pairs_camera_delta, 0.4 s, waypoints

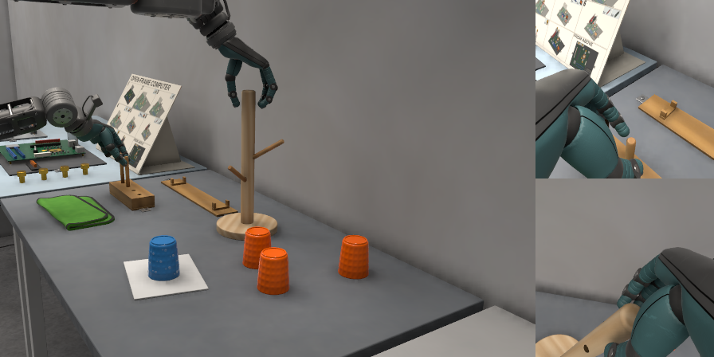R -40 -166 1205, -2 96 28, 99 -2 16, 39, tips 15 20 124, 21 74 125, 4 74 125, -12 74 121. L -374 -50 1461, 56 79 26, 6 27 -96, 16, tips 15 -25 124, 15 -69 125, 6 -44 74, -10 -40 66. Base. Camera 1262, 2 -96 -27

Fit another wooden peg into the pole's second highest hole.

R: position x=+0 y=+0 z=+0 grip=+1 thumb thumb_x=+0 thumb_y=+0 thumb_z=+0 index index_x=+0 index_y=+0 index_z=+0 middle middle_x=+0 middle_y=+0 middle_z=+0 ring ring_x=+0 ring_y=+0 ring_z=+0 | L: position x=+0 y=+1 z=+0 grip=-7 thumb thumb_x=+0 thumb_y=-5 thumb_z=+0 index index_x=+0 index_y=+4 index_z=+0 middle middle_x=+0 middle_y=+0 middle_z=+0 ring ring_x=-1 ring_y=+0 ring_z=+0 | base forward=+0 left=+0 turn_left=+0.0
